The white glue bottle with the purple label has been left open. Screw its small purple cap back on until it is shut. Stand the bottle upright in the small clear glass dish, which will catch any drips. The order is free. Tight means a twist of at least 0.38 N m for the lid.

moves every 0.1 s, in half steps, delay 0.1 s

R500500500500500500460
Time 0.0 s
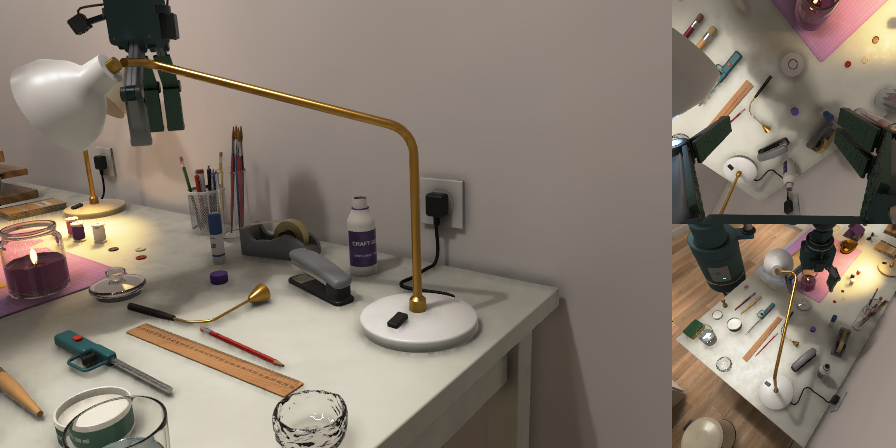C515 R428524482500600500490500600164e340360388

R503502512503492497460
R509504527506480493460
R514508544508466488500
R520512559510454483500
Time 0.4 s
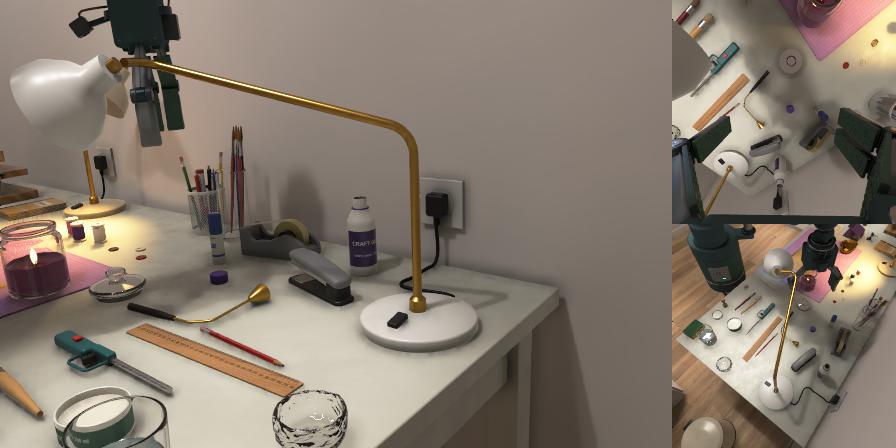C515 R430525488504600504475497597156e340360389

R524516568511444478460
R525518572509436475460
R523522566503430475460
R522528554495428478460
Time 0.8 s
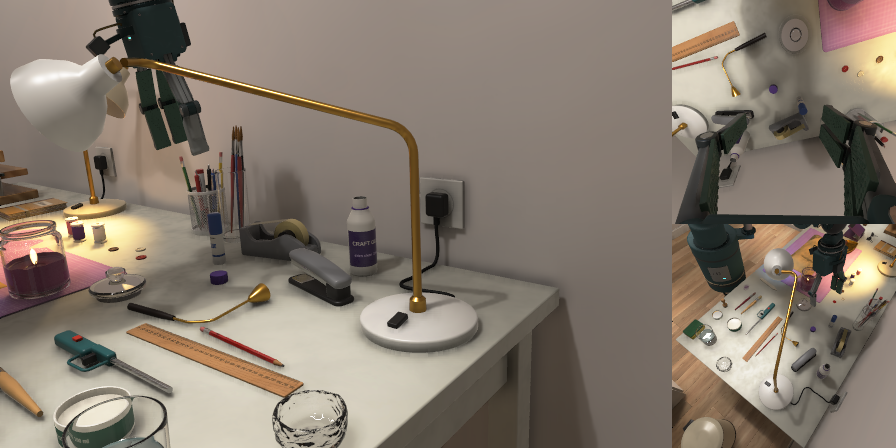C515 R435529502517598513433502574115e343363396

R520534539486430486460
R518538523477432492460
R516542508470434500464
R508544494464438506500
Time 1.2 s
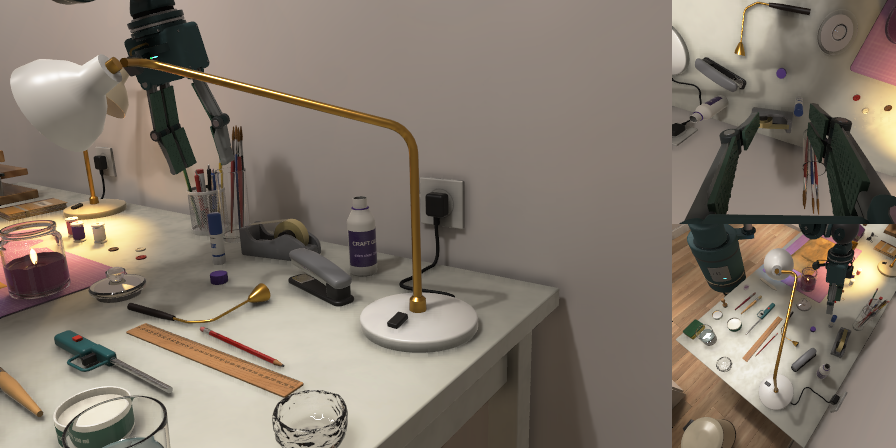C515 R440538508517598506405515528084e350368407

R508554488460444512500
R506564482457450517500
R507572480463460520500
R504574479474474515500
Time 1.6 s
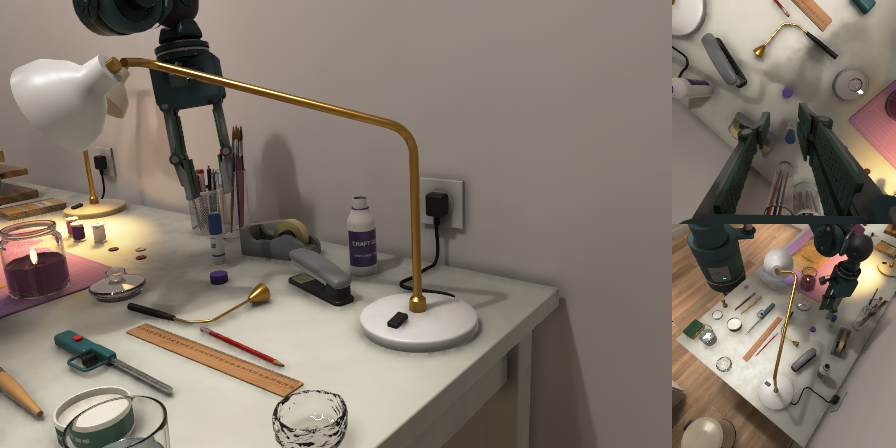C515 R441551504508598482401506486048e361380422

R504566479484488509500
R502556484491496504500
R502542488494498502500
R501528493
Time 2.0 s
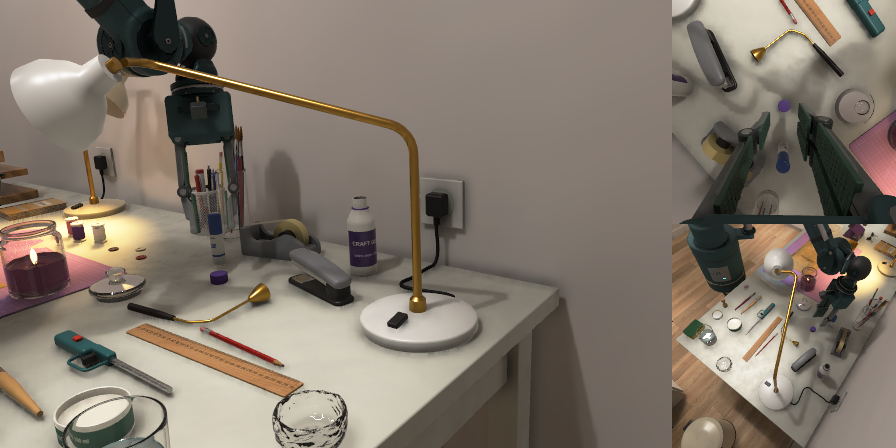C515 R442564501505597475402500480048e367388429

R502514495
R501506497500502500500
hold
hold
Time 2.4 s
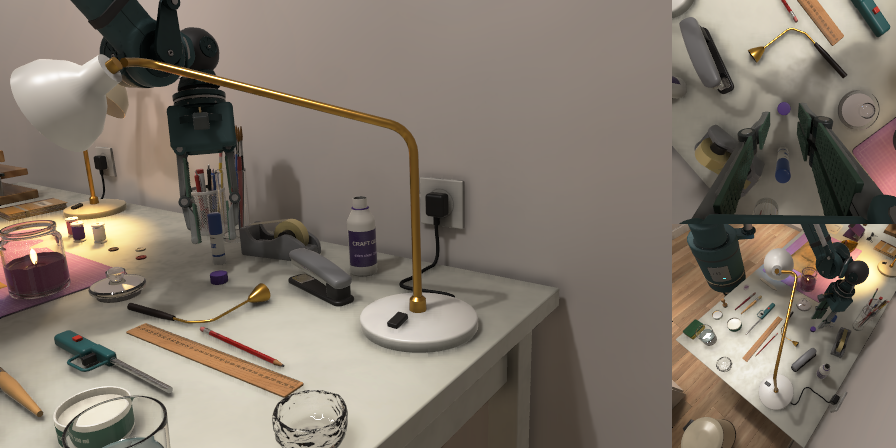C515 R442566500505597475402500480048e368389430

hold
R501522493
R503546486
R505554485500502500500
R503548486
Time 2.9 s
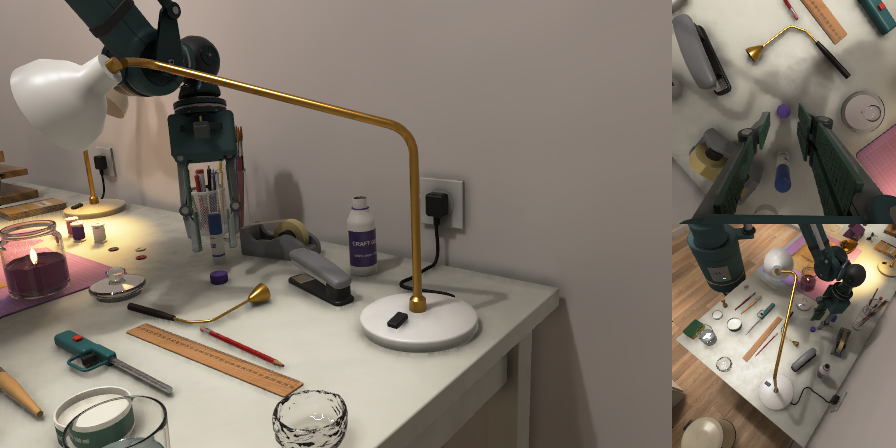C515 R442573498505597475402500480048e371392433

R502538488
R501526493
R501512497
hold
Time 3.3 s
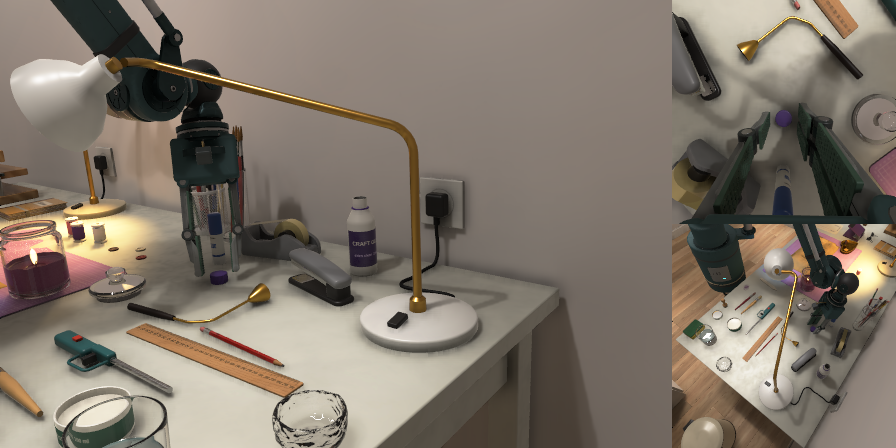C515 R443581496505597475402500481048e374395435

R500498500500502500468
R500500500
R500500500500500500500
hold
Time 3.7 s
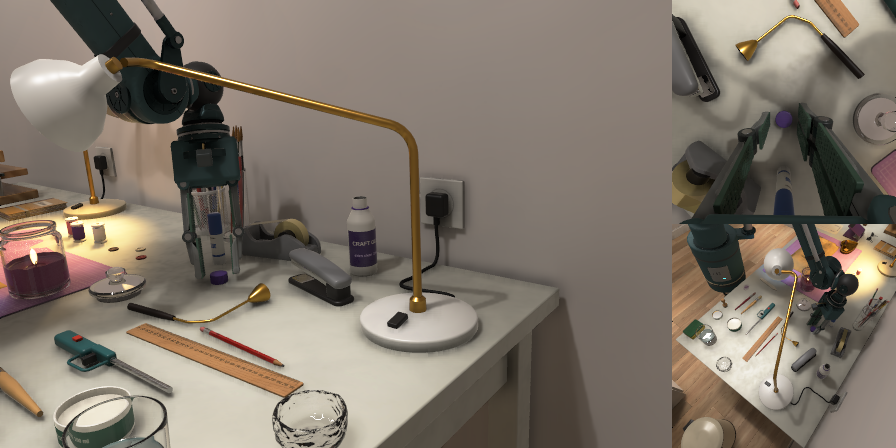C515 R443580496505597475402500482042e374395435

hold
hold
hold
hold
R500480504
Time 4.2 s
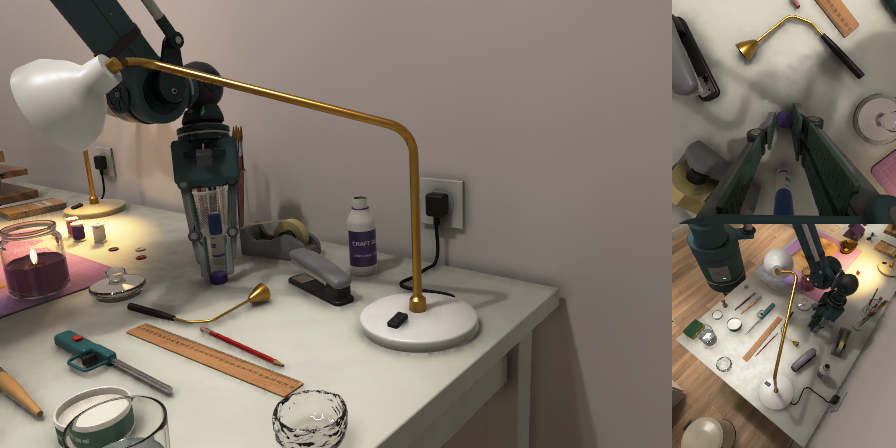C515 R443580496505597475402500482028e374395435

R498458512500498500500
R501434517500494500500
R508420520499488498500
R524406522500476496500
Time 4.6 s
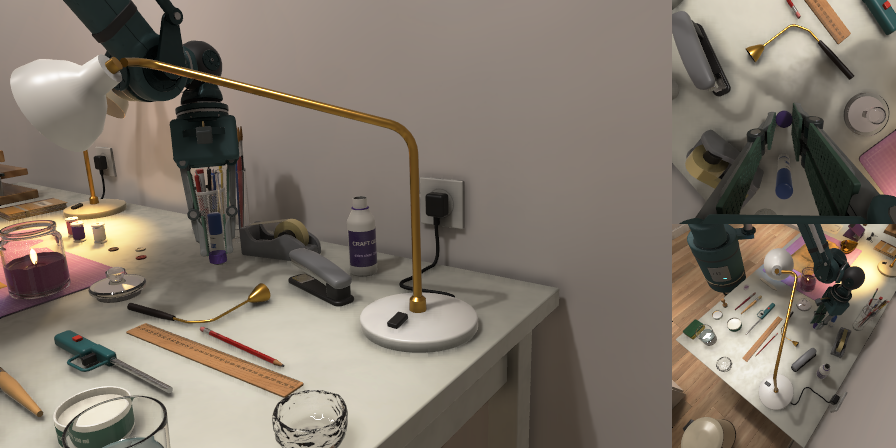C515 R443567499506596474403500477027e369389430

R548404521500462494500
R577420514495446489500
R604444507492434482500
R616462502489430479500
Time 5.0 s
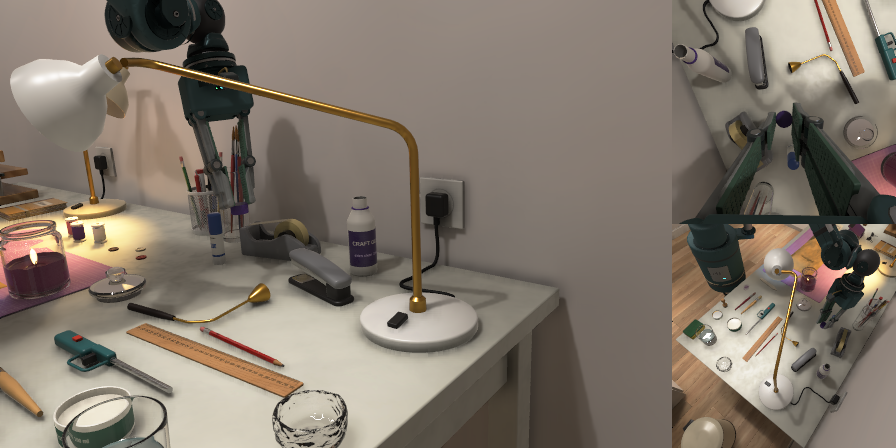C515 R459549502521595476418503443027e365383424

R612472499486434476500
R599480498484442476500
R585484497484450476500
R570488497485460480500
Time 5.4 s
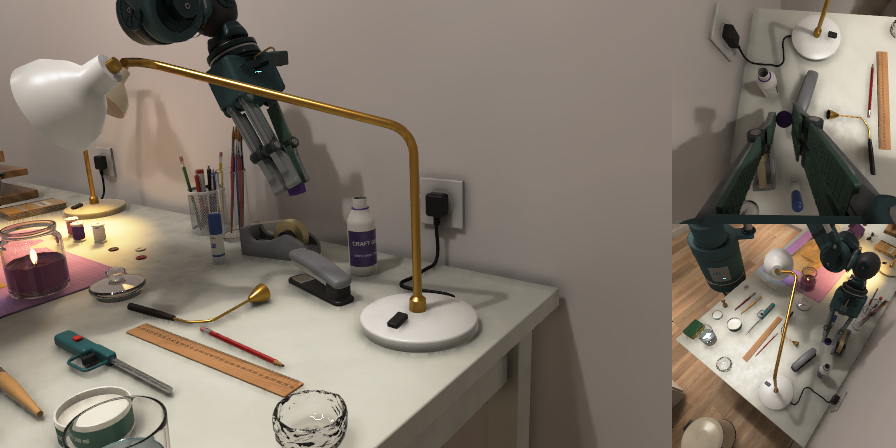C515 R481544502543588479451503413027e368384423

R554490499487470484500
R539494499488478487500
R524496501492486492500
R513498501496492495500
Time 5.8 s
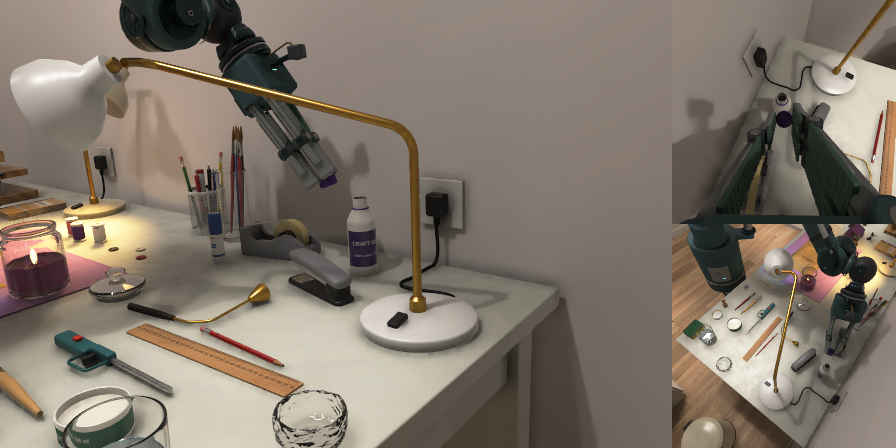C515 R490543501553582481467499406027e369385423

R504500500
hold
hold
hold
R521508493
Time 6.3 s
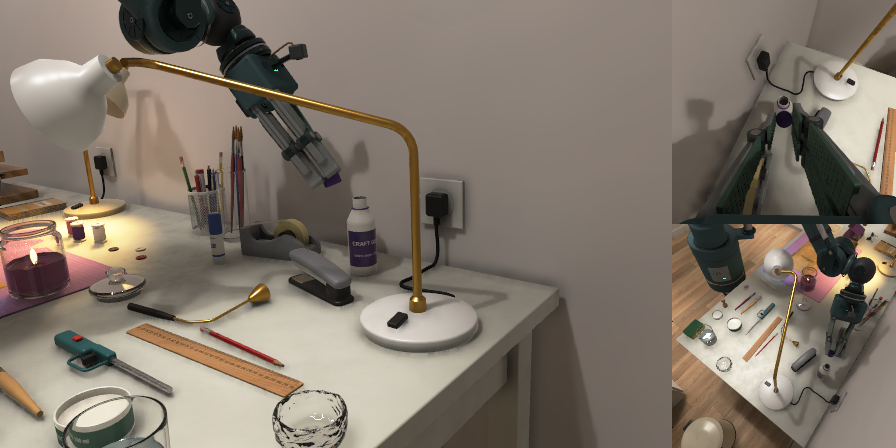C515 R491543501554582481468499405027e369385424

R542516487
R547520487
R535516490
R523516493
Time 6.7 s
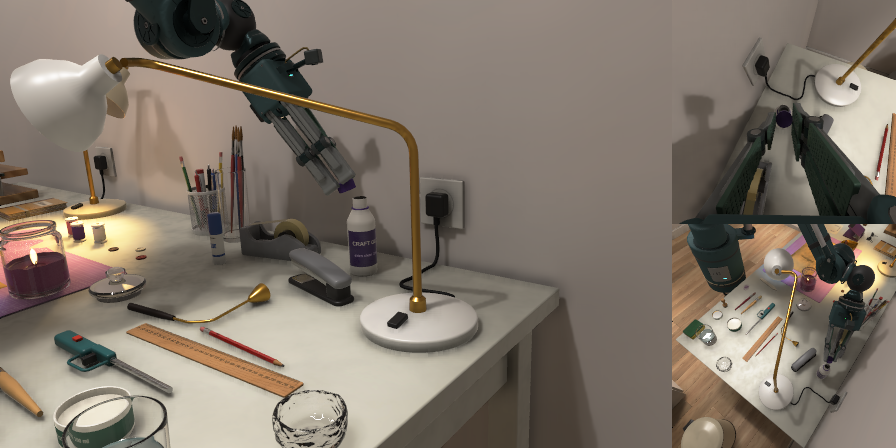C515 R499546499554582481468499405027e375388424

R511512495
R506506498
R508504499501500502500
R507504497503500507500
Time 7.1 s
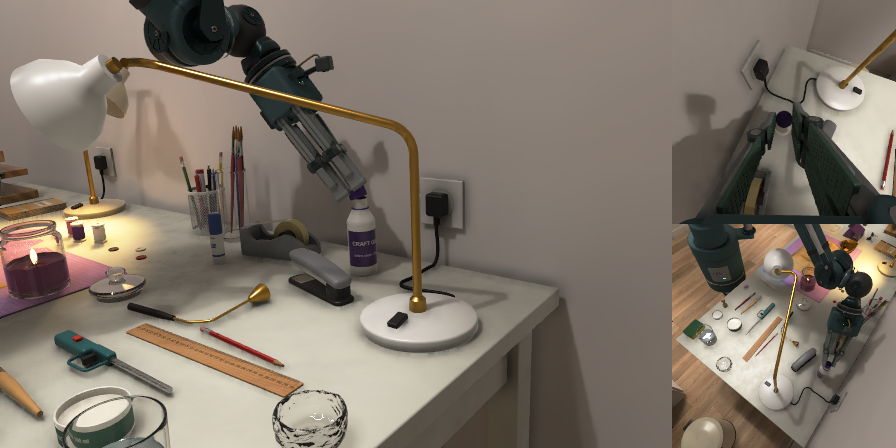C515 R502548498554582481468499405027e376390425

R506504498506500515500
R506504498510500524500
R507504497511502532500
R507506497513502536500
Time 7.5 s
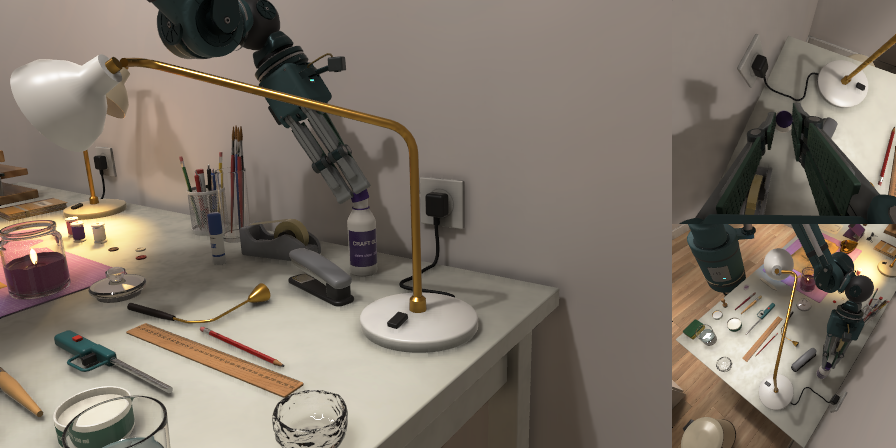C515 R503549498542589485468499405027e380390421

R506508498512500534500
R506504498508500520500
hold
R499504503
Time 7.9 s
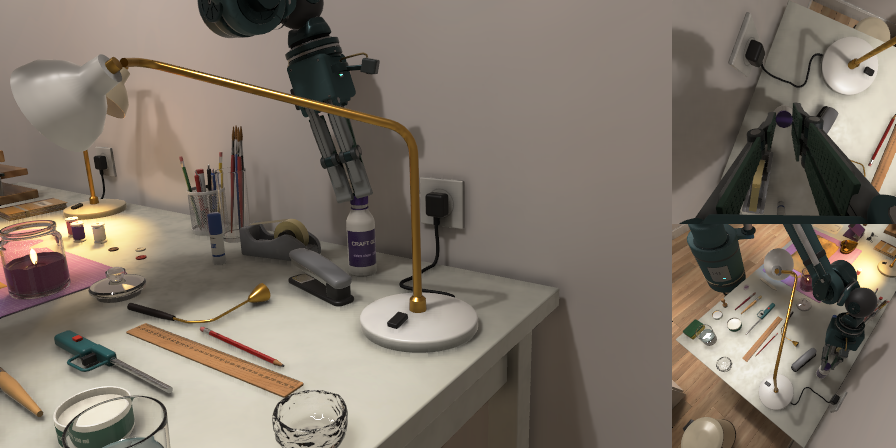C515 R504549497524597491467499406027e385392419

hold
R500504500502500499512
hold
hold
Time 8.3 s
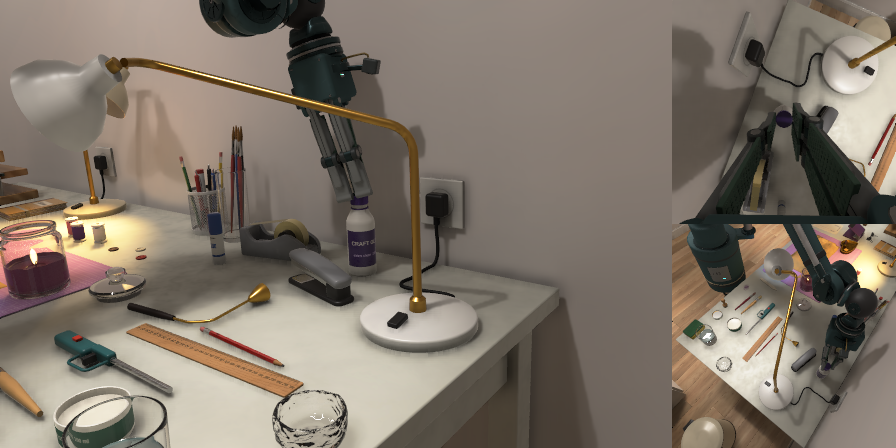C515 R504549497525597491467499406027e385391419

hold
hold
hold
R502502499502500504500
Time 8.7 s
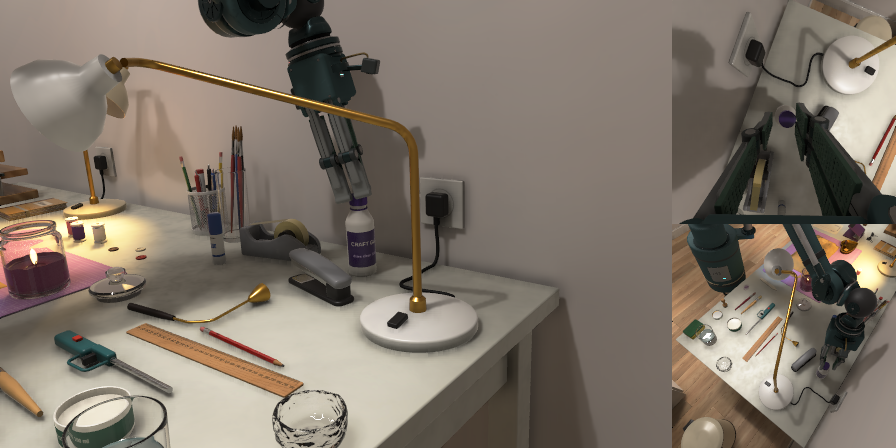C515 R504549497525597491467500405040e385391419

R504496498506506515500
R506488498511510526500
R507488497513512531500
R506492498512510530500
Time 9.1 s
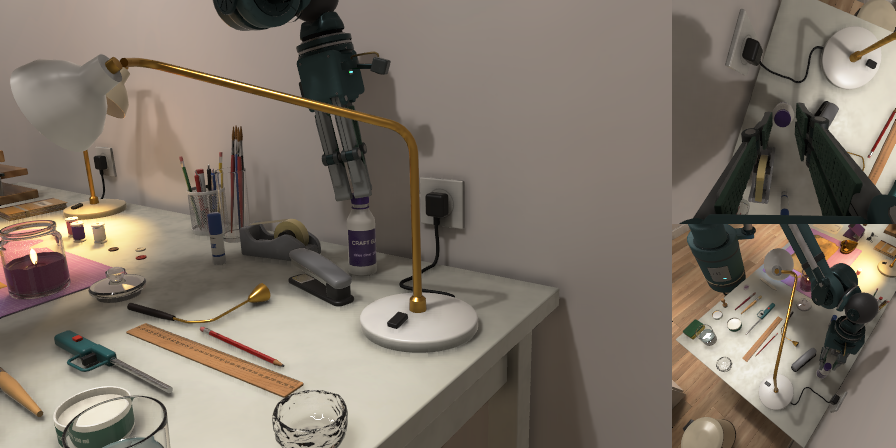C515 R505548497511599495463500407040e390394416

R506498498508506518500
R502498499
hold
R498500501502500499478
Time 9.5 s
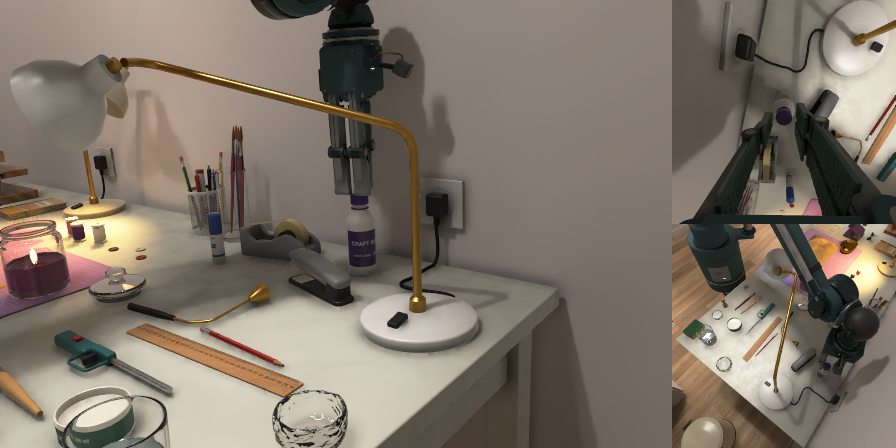C515 R506547497500600500459500409040e393396415

hold
R500500500500500500500
hold
hold
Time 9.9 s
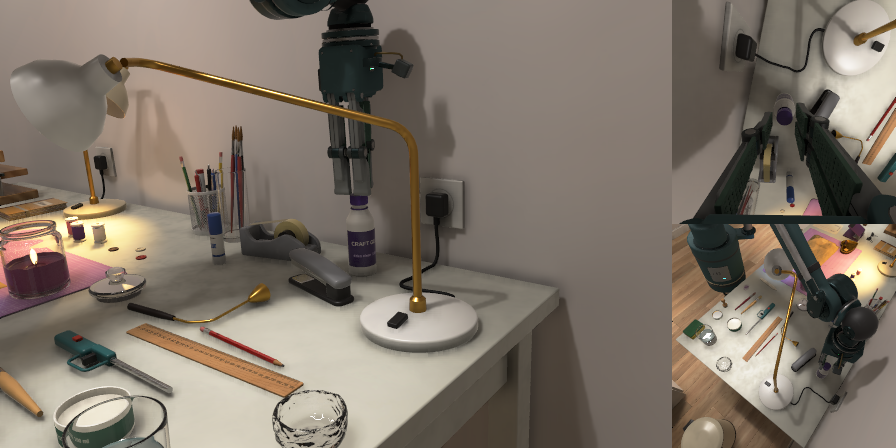C515 R506547497500600500459500409037e393396415

hold
R500502500
R500510500
R500516500
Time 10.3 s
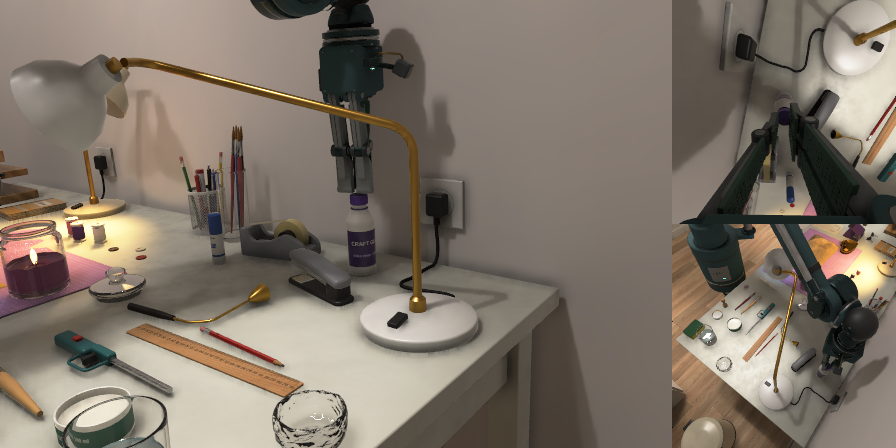C515 R506547497500600500459500409018e393396415

R500512500
hold
hold
R500512500500530500500
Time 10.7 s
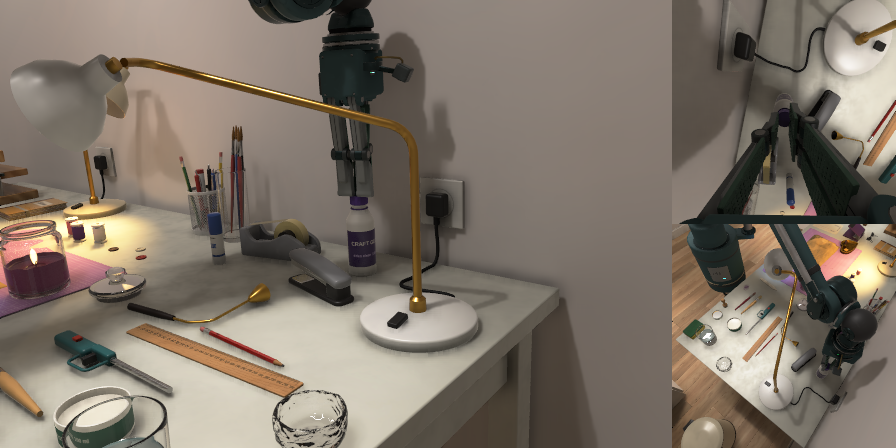C515 R506549497500600500459500409018e393396416

R500516500500562500500
R500516500500580500500
R500516500500590500500
R500516500500594500500
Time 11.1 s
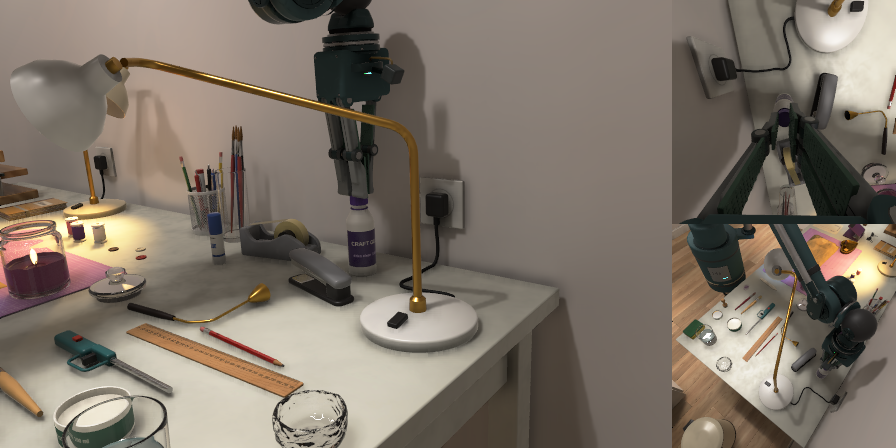C515 R506549496500600500416500445018e394396416

R501516502500594500500
R499516503500594500500
R499516503500594500500
R501518502500594500500
